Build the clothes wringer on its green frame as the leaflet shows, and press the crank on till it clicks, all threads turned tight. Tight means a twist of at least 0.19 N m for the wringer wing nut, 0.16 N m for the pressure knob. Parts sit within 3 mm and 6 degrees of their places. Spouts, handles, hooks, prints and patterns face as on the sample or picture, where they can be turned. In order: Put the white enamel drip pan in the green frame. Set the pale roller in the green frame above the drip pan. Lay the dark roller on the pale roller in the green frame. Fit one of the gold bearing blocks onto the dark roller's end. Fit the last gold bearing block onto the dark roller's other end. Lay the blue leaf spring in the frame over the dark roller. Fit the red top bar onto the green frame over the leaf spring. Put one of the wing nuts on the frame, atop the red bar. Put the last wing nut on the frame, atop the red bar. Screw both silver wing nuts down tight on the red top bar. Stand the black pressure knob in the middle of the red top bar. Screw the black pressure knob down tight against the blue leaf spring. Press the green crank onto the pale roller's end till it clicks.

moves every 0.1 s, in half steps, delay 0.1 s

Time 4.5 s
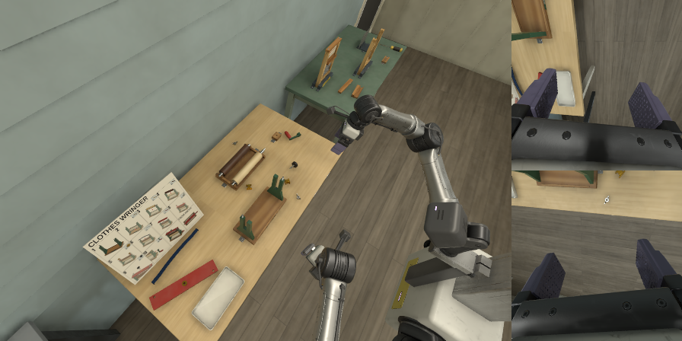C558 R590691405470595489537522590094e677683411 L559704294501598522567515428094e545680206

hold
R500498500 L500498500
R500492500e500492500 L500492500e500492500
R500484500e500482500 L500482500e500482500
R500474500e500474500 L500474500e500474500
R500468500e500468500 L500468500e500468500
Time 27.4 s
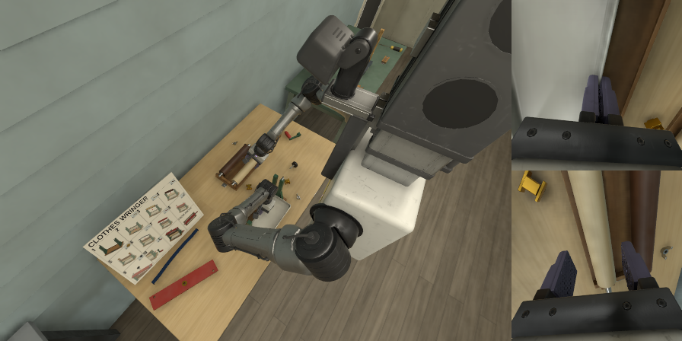C558 R507774437467594503423471556060e574678470 L517787372488598483419500558003e484706318

L463502525e496486516
L473502517
L483500510
L491500508
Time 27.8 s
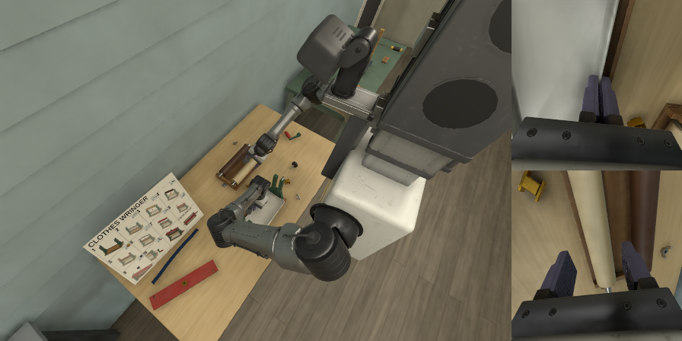C558 R507774437466594503423471557060e574678470 L510788377488598483419500558003e483704321

L496500505
R500500500
hold
hold
L500500500
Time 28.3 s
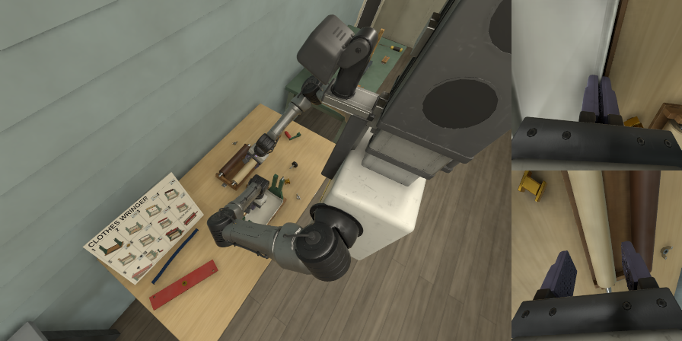C558 R507775437467594503423471557060e574678470 L509788378488598483419500558003e483704321

L498502501
L497504502
L496506505
L496506505
R500500500 L496508505
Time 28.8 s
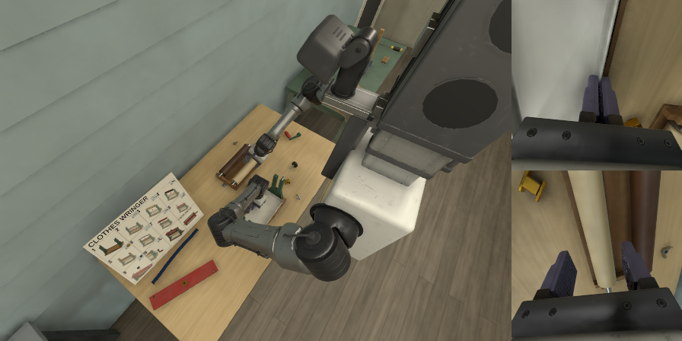C558 R507775437467594503423471557060e574678470 L509789378488598483419500558003e484704322

L497510502
L498512501502498499500
L498510501
L500506500
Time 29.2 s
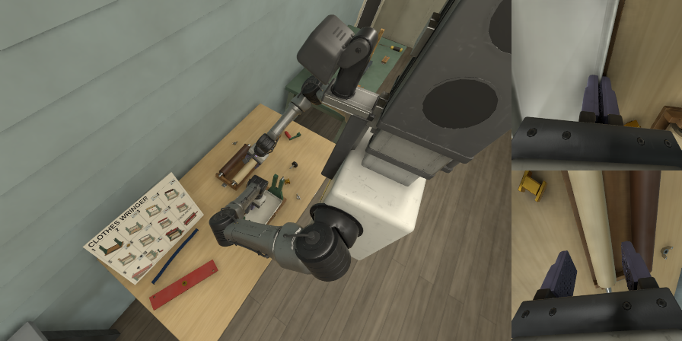C558 R507775437467594503423471557060e574678470 L508791379488598483419500558003e485705322

L500502500
hold
L500500500
hold
R500502500 L500502500500502500522
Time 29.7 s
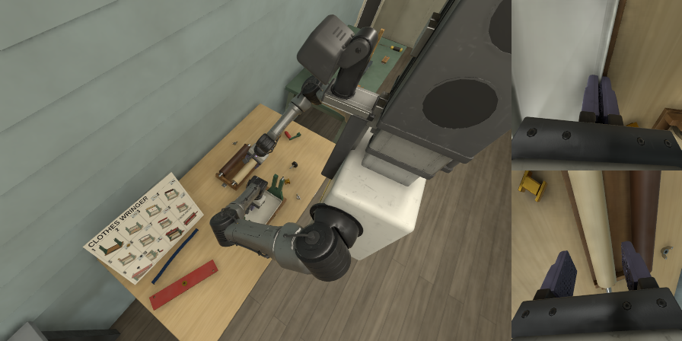C558 R507775437467594503423471557060e574678470 L508792379488598483418500558003e485705322

R497510499
R494520501500498500500
R487538501
R483552503
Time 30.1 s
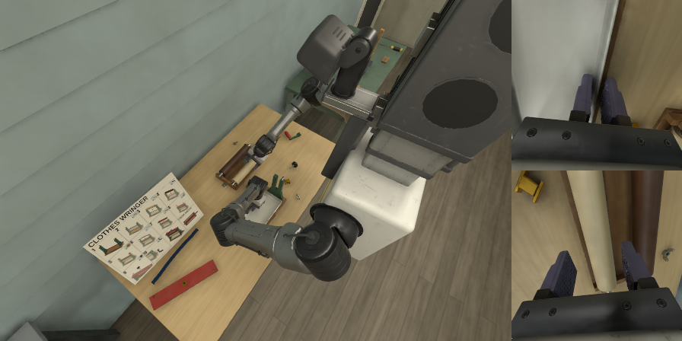C558 R506777437466594502422471556060e573679469 L508792379488598483419500558020e486705322

R480558503
R480554503502500499500
R485546502
R488534500501500502460
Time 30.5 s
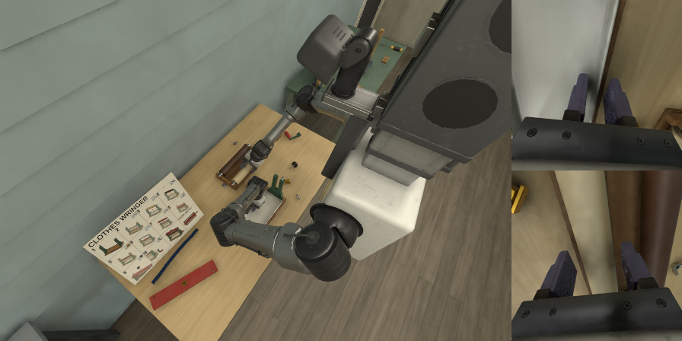C558 R502789438467594503422471556060e568686463 L508792379488598483419500558025e486705322

R494522501501500502460
R496514500500500500460
hold
R498502501500500500460
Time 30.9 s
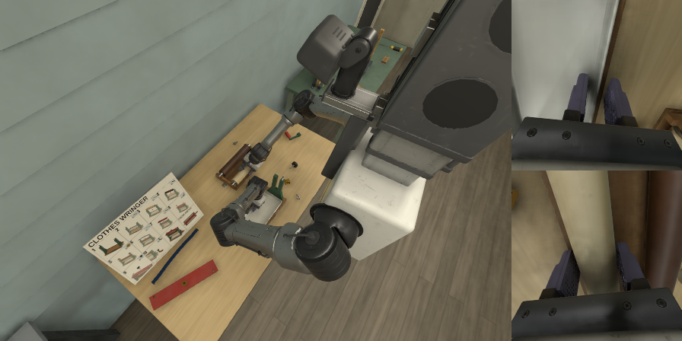C558 R500793438467594503422471556046e566690460 L508792379488598483419500558025e485705322

R502500499500500500460
R502500499500500500490
R502500499500500500490
R502500499500500500490
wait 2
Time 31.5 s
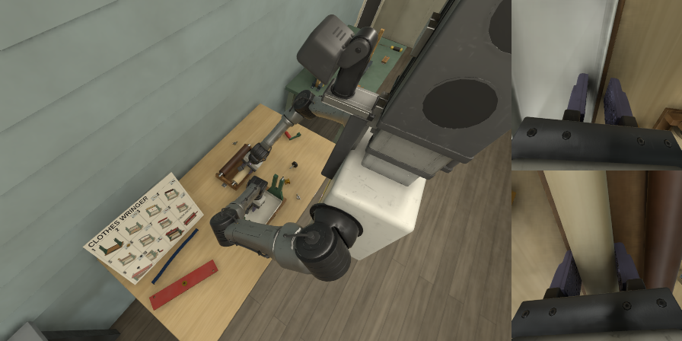C558 R500793438466594503422470556044e566690460 L508792379488598484419500558025e485705322

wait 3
L503494501
L504486502
L500474504
L496464505500498500500
R502498499 L483454506503498501500
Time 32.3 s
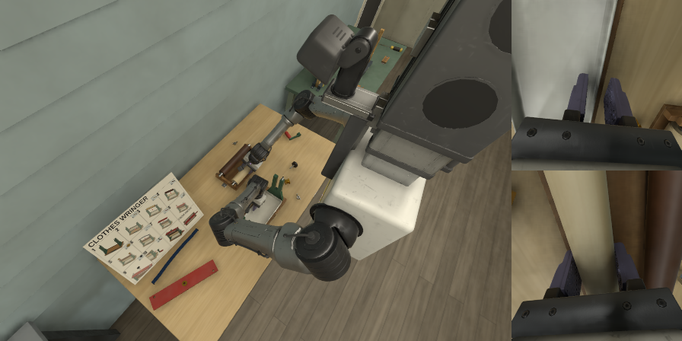C558 R500793438466594503422470556044e566690460 L508790380488598484419500558025e484704322

R502492499 L468450505505496504500
R502480499 L444452504508496505500
R501464495e499472517 L425456499509494506500
R503448486499500498500e503464524 L409460490512492509500e454460463
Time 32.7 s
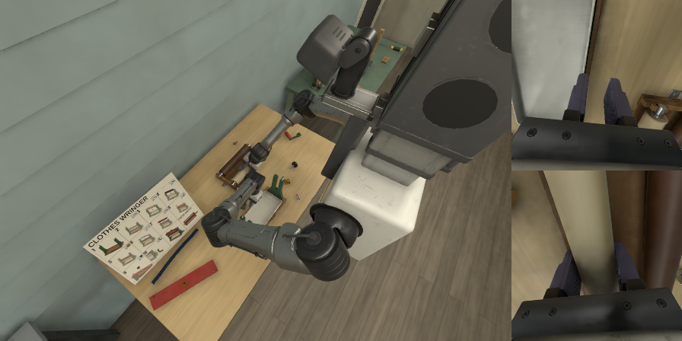C558 R500792438466594503422470555044e566690460 L502780381486598487418496556025e478699319

R503436477e506464525 L406466480513492511500
R507424461498500497500 L411472461513492511500
R510420447496500498500 L422478442513492511500
R512420432495500496500 L435482420513492511500
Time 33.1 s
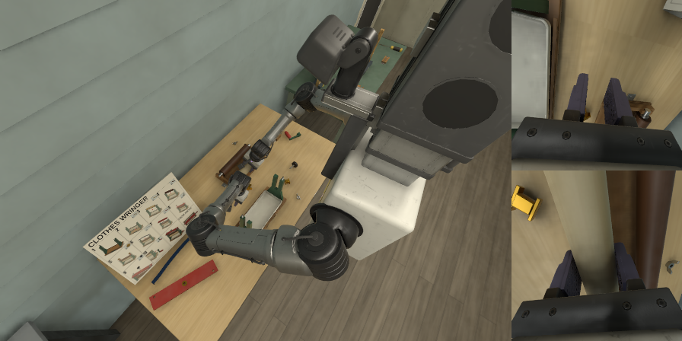C558 R502781433468595503422472556044e567683465 L483772377480598494415486551025e469692309

R515424425495500496500 L444484408513492511500
R515422418495500496500 L450484399512490509500e477472390
R517422417497500495500e478478499 L454484397512490509500
R517422417497500495500e472478496 L454482397513492511500
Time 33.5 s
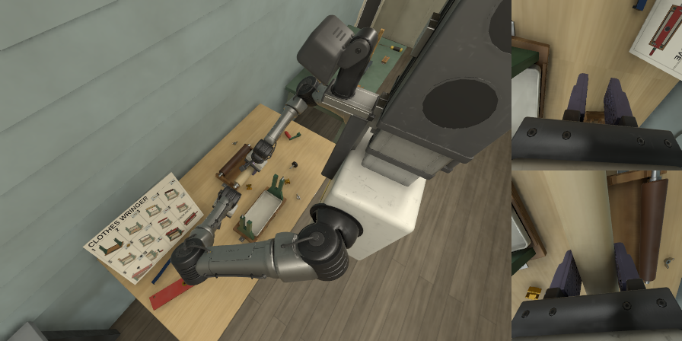C558 R505765418471596500421476557044e567678468 L471769358474596502414475544025e463687288

R515422418495500496500e469480491 L455484396513492511500
R518426419495500496500e467486488 L456484398512492512500
R517428417495500496500e461488482 L459484403511492510500
R520438413496500493500e454496474 L464484414510494508500
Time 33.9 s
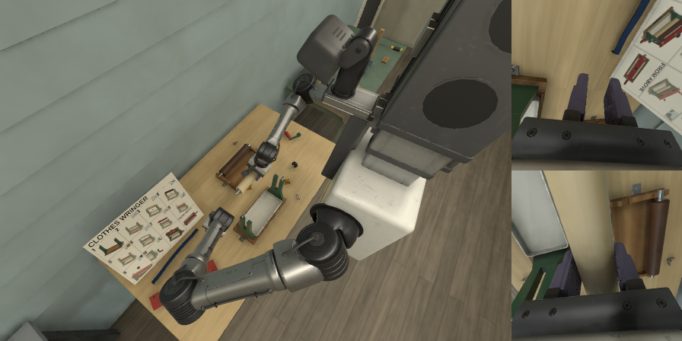C558 R509750402474597498421480558044e562674466 L462765337466594509413465536025e463680264

R520450410496498493500e451504466 L472486431509494506500
R525470414497498495500e454516460 L479492454508496505500
R528486420496500498500e461524458 L487494471
R527504432496500498500e469530460 L493498488501498502500
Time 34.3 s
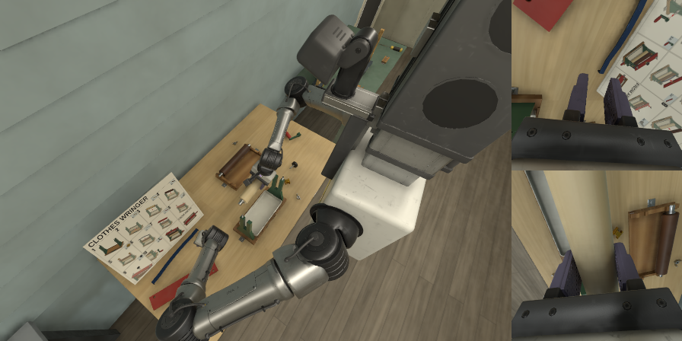C558 R514740384478598495419485557044e552675460 L456762322461591514414459530025e466674249

R522516447496500498500e479532466
R513522468e490526476 L499500503
R508522483499500498500
R503516493
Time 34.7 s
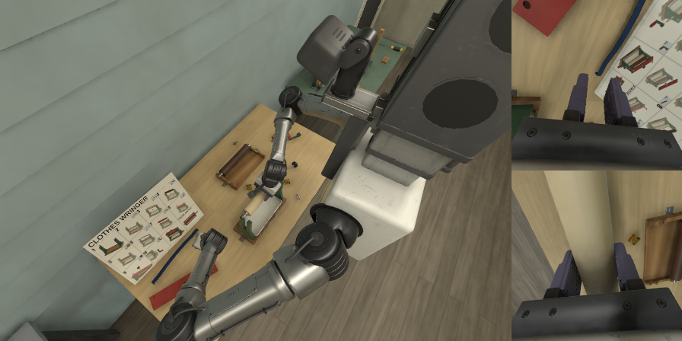C558 R518743373480598493420487558044e548681453 L455762321460591514414458529025e467674247

R500510500 L500500500
R499504503
hold
R500496500
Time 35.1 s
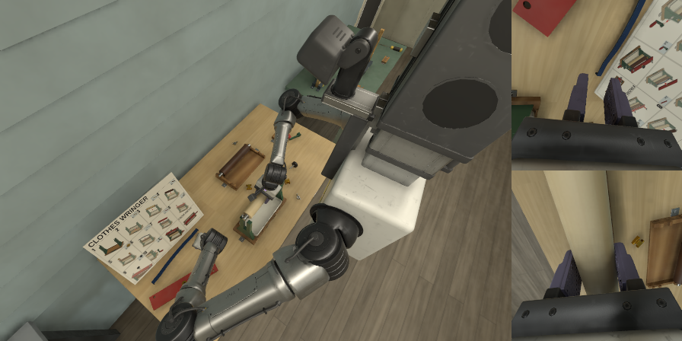C558 R519746372480598493419488558044e548683452 L455762321460591514414458529025e467674247

hold
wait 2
R504496502505500497500
R505498504509500495500
R503504505510500494500
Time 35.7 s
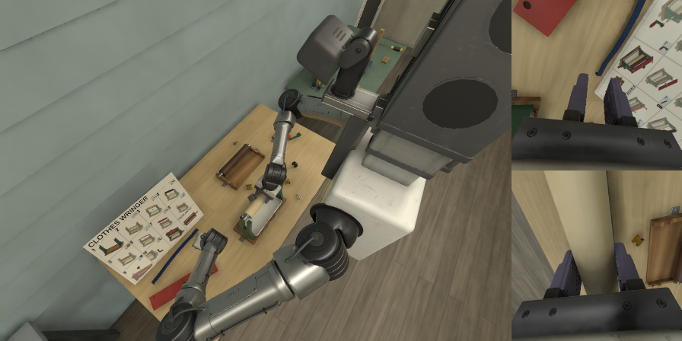C558 R519746372482598495419488558044e548683452 L455762321460591514414458529025e467674247

R502510503510500494500
R500516500
R498518497
R497520495
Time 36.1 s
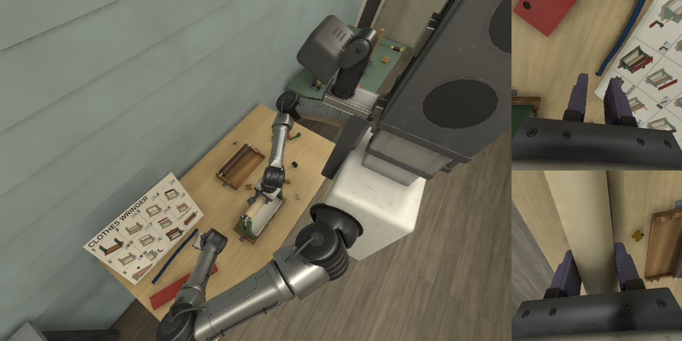C558 R519750372485599500419487557044e545684449 L455762321460591514414458529025e467674247

R495522496
R497526495498500501500
R497528495497502502500
R497528495497500502500
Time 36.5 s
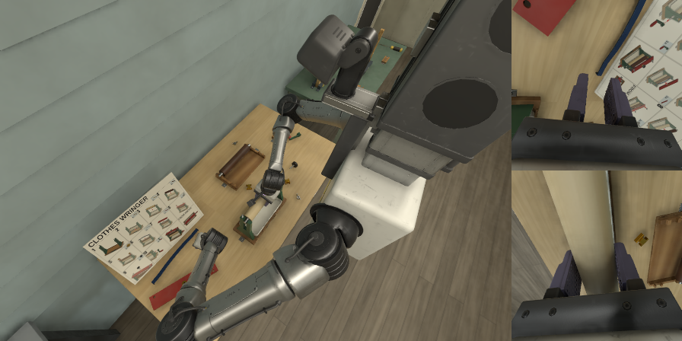C558 R519755372485599500419488557044e547687448 L455762321460591514414458529025e467674247

R496528498497500502500
R496538498495500503500
R498550497496500505500e512522493
R499556498496500505500
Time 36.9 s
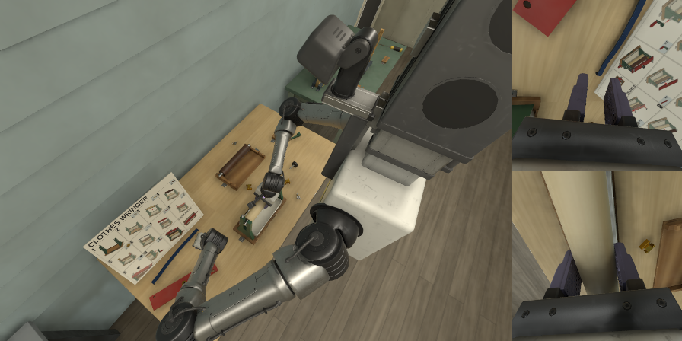C558 R519763372483598496419488558044e549691448 L455762321460591514414458529025e467674247

R499554498497500502500
R499546498497500502500
R500538500
R500524500498500501500
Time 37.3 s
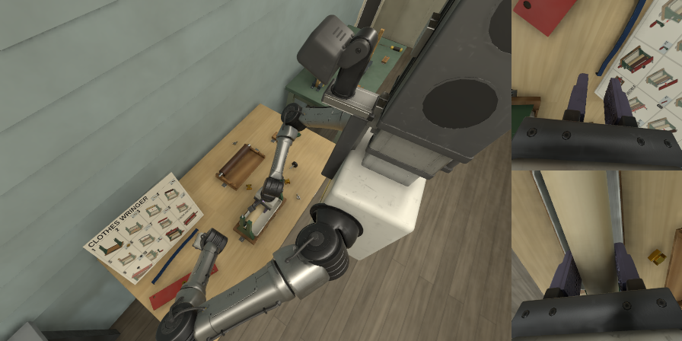C558 R519774372480598494420487558044e552696445 L455762321460591514414458529025e467674247

R498512501
hold
hold
hold
R500502500497500502514
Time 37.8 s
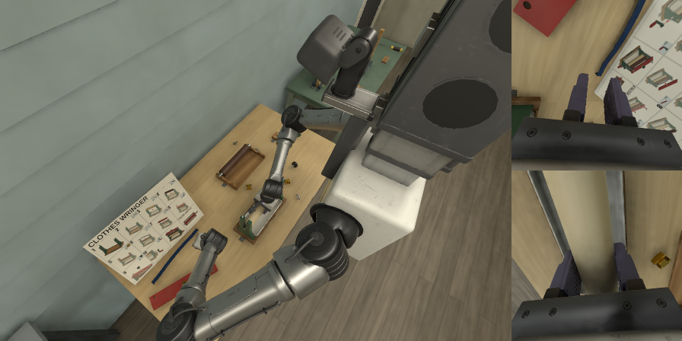C558 R519777372481598495419488558044e553698444 L455762321460591514414458529025e467674247

hold
hold
R500502500
hold
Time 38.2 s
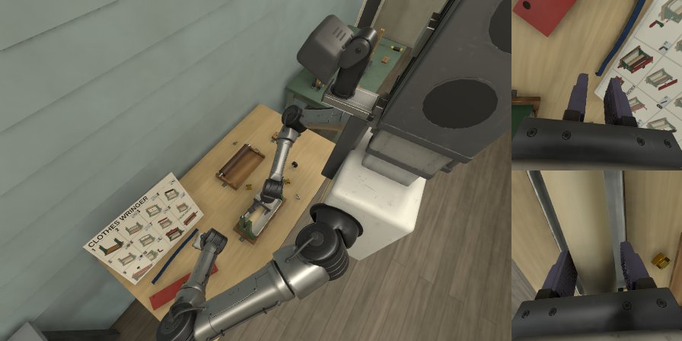C558 R519777372481598494419488558058e553698444 L455762321460591514414458529025e467674247

hold
R500496500
R503492501
R504482502500500500503
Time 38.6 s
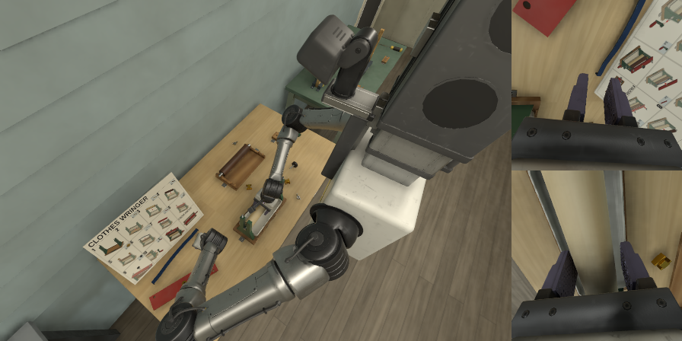C558 R519777372480598493419488558058e553698445 L455762321460591514414458529025e467674247

R505472504
R501460509
R495448519501500502500e494466525
R488446533e494456532
